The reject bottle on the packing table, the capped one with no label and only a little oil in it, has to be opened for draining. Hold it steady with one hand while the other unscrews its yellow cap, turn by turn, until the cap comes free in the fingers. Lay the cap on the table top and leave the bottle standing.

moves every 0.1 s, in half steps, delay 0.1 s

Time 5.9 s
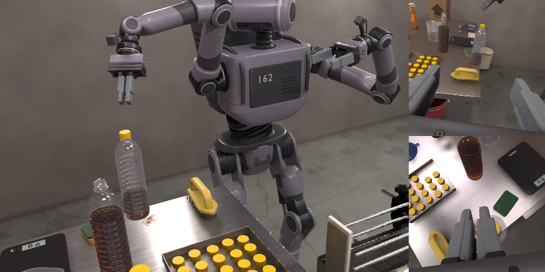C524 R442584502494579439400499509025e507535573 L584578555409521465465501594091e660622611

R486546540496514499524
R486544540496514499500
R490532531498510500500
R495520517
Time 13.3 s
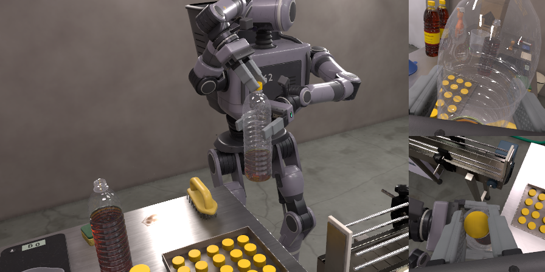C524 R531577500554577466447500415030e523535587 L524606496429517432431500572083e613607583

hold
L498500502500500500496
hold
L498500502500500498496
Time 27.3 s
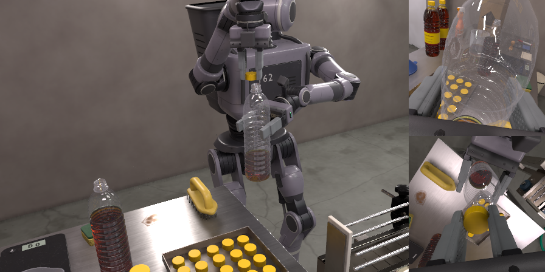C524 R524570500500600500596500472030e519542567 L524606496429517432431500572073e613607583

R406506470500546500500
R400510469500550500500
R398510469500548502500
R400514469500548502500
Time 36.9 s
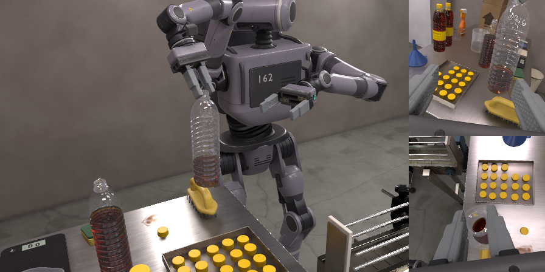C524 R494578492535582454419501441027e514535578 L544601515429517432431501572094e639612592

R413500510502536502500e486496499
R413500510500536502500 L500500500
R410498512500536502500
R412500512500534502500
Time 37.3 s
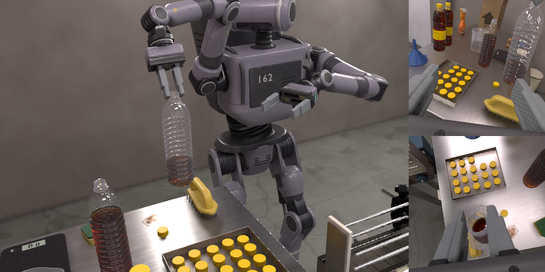C524 R474578494520583447406501466027e512534578 L545601516429517432431500572094e640612593

R411500510498536502500
R413500510496536501500
R413504510494536501500
R417518511494534501500
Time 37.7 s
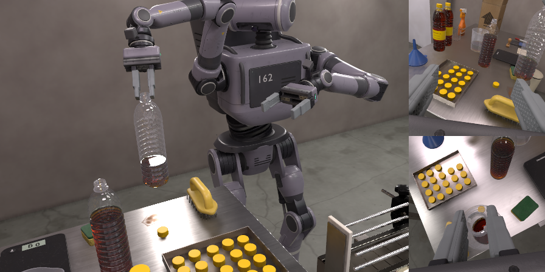C524 R454579496504581442400499493027e509534575 L545601516429518432431501572094e640612593

R422534512494532501500
R437554509494530499500
R456570508496522499500e486504485
R477578506498512500500e484504489
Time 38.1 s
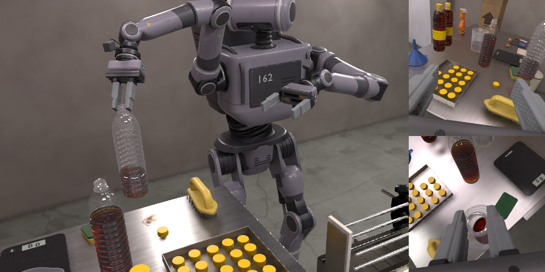C524 R439588498490578439401500516027e505536571 L545601516429518432431501572094e640612593

R491572504500504500500e484504489
R500556502
R502538502
R502528502
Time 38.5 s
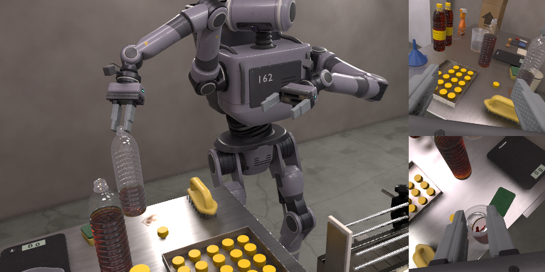C524 R437602498488578438402500520027e502536569 L545601516429518432431501572094e640612593

R502526502
R500520500
R500514500
hold
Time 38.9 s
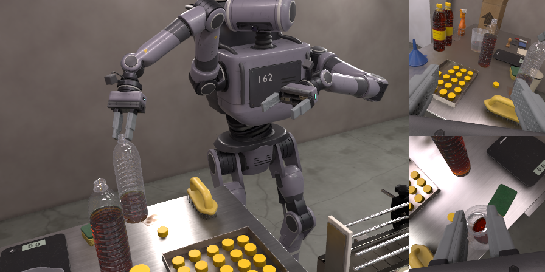C524 R437608498488578439402500519027e500537567 L545601516429518432431501572094e640612593

R502502502
hold
hold
R500502500502500500523
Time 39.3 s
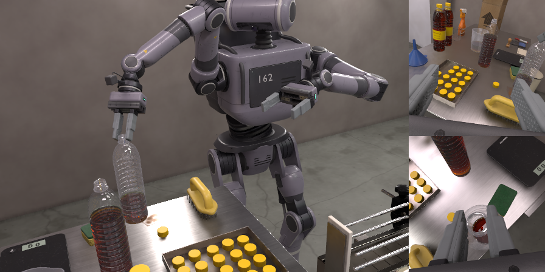C524 R437609499488578438402500519027e500537567 L545601516429517432431501572094e640612593

hold
R500502500
hold
hold
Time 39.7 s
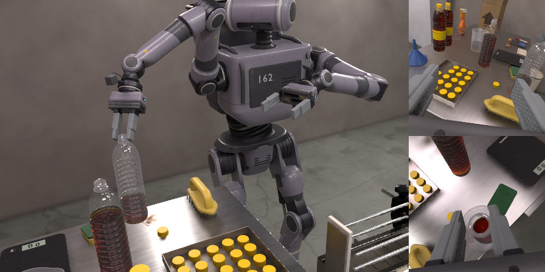C524 R437609499488578439402500519047e500537567 L545601516429517432431501572094e640612593

hold
R500494502500500500511
R502482511
R504462521498500500511
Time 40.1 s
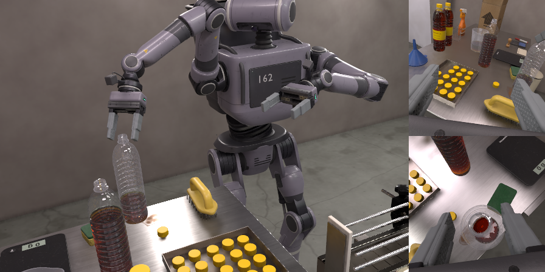C524 R437608499488578439402500520061e500537567 L545601516429518432431501572094e640612593

R508440534
R508424542500500500511
R510418545
R509424540500500500511
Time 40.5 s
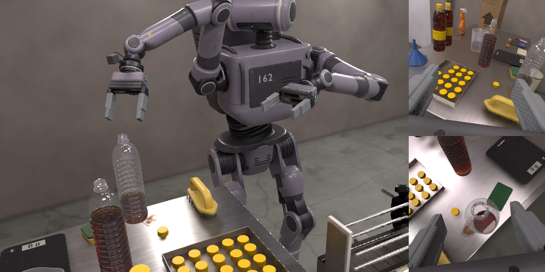C524 R438594507488578438402500520083e505534574 L545601516429517432431501572094e640612593

R506442532
R505464519
R502484509
hold
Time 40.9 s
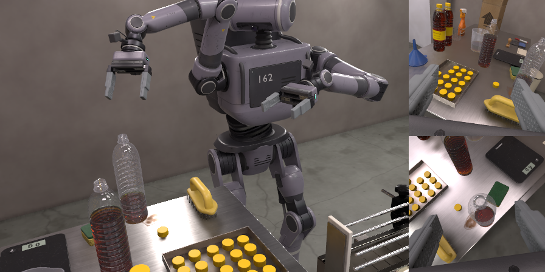C524 R440583513488578438402500520094e510532580 L545601516429517432431501572094e640612593

hold
hold
hold
hold
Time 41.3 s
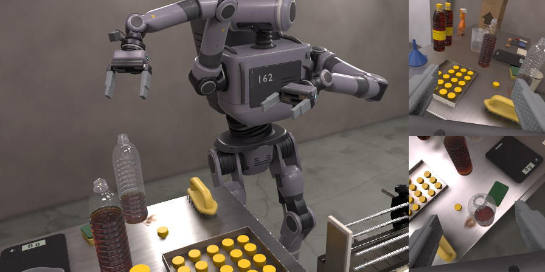C524 R440583513488578438402500520094e510532581 L545601516429517432431501572094e640612593

hold
hold
hold
hold
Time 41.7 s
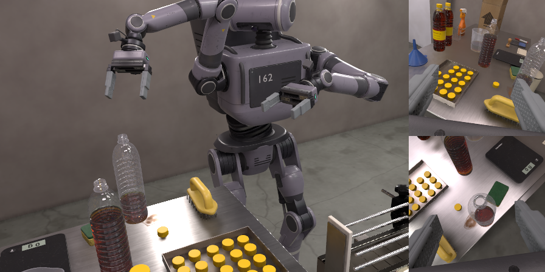C524 R440583513488578438402500520094e510532581 L545601516429517432431501572094e640612593

done
